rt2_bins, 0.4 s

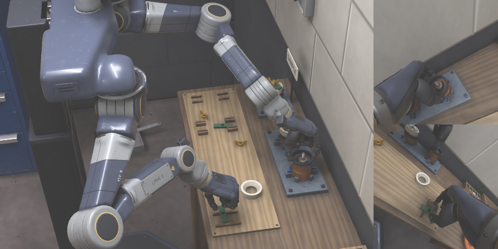R 315 -235 49, 0 0 -100, 100 3 0, 14, tips 15 26 124, 15 67 126, 6 43 75, -10 40 66, -22 39 59. L 566 -122 83, 0 -19 -98, -100 1 0, 36, tips 14 -11 124, 14 -80 125, 7 -45 62, -10 -43 56, -22 -42 51. Base. Camera 112 -1357 1299, 8 76 -64, 99 -14 -5

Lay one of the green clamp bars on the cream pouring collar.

0 128 128 126 128 128 128 217 128 128 128 128 128 128 128 128 128 128 128 128 128 128 128 128 128 127 127 126 129 199 128 128 128 128 128 128 128 128 128 128 128 128 128 128 128 128 128 128
